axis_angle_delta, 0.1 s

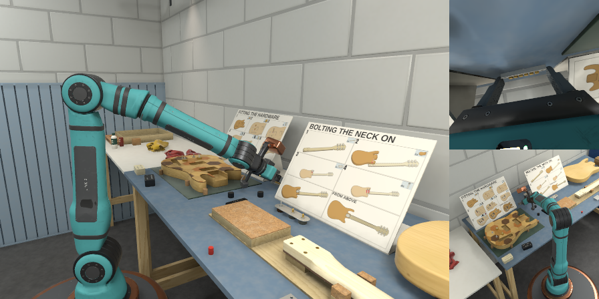R 677 -303 22, 79 -9 -60, 11 99 0, 87. Camera -194 -1032 405, 62 76 -22, 77 -63 0

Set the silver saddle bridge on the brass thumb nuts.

position: -0.1 0.1 3.9; rotation: -0.30 -0.92 0.25 0.1; gripper: 7.7
